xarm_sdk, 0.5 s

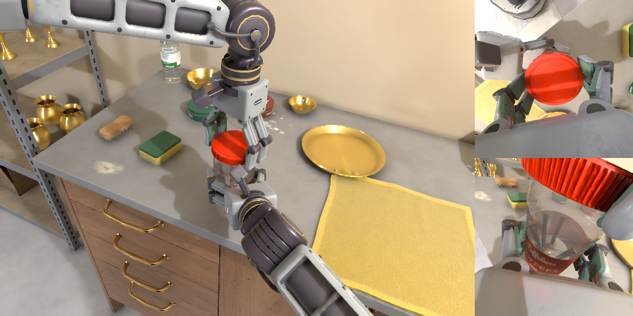R 666 -21 993, 72 61 -33, 65 -76 1, 77. L 661 -24 1080, -1 1 -100, 29 96 0, 88. Camera 201 -215 1480, 71 28 -65, 41 -91 5
right.set_servo_cartesian([665.6, -20.9, 992.5, 179.1, -70.6, 41.3])
right.set_gripper_position(586)
left.set_servo_cartesian([660.7, -24.3, 1080.1, 179.9, -0.8, 162.9])
left.set_gripper_position(665)

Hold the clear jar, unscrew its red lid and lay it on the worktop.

right.set_servo_cartesian([665.0, -21.1, 989.9, 179.6, -70.4, 40.7])
right.set_gripper_position(500)
left.set_servo_cartesian([661.1, -24.1, 1081.5, 179.7, 0.1, 194.0])
left.set_gripper_position(590)
